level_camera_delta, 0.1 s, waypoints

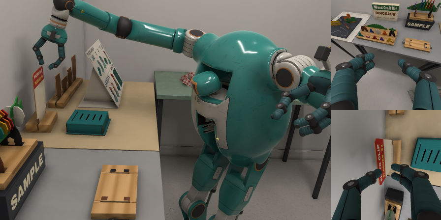R -433 269 1087, -33 94 -4, 94 33 13, 20, tips 0 -18 143, 12 19 145, -12 19 145. L 261 209 523, -71 64 -29, -31 8 95, 53, tips 0 36 145, 12 -34 147, -12 -34 146. Base. Camera 528, 3 37 93, 100 -7 0

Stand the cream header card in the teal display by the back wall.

R496500500500500501493t500497501i500501501m500501501 L500500501500500500501t500500500i500500500m500500500 B500500500
